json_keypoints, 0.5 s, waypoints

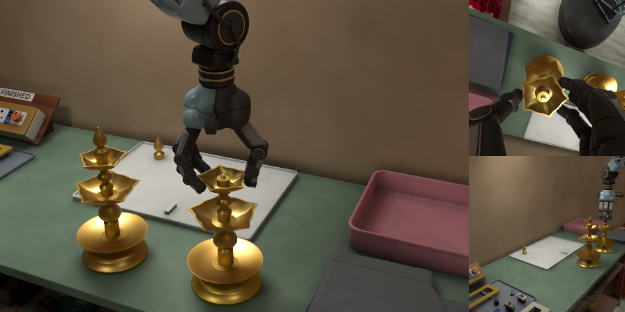R 614 8 249, 0 0 -100, -68 74 1, 85, tips 0 -56 176, 30 29 178, 0 52 178, -30 31 178. Base. Camera 47 -746 780, 55 69 -46, 78 -63 -2
{"arm": {"points": [614.4, 7.6, 369.2, 649.7, -30.5, 248.9, 578.3, 46.9, 249.5], "thumb": [0.0, -56.5, 175.7], "index": [30.3, 29.5, 177.7], "middle": [0.0, 52.1, 178.3], "ring": [-30.3, 30.8, 177.9]}, "base": [0.0, 0.0, 0.000]}

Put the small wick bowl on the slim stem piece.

{"arm": {"points": [614.5, 7.9, 364.4, 644.7, -24.8, 244.1, 583.5, 41.6, 244.6], "thumb": [0.0, -42.2, 175.2], "index": [30.3, 23.8, 177.2], "middle": [0.0, 44.9, 178.2], "ring": [-30.3, 24.4, 176.9]}}
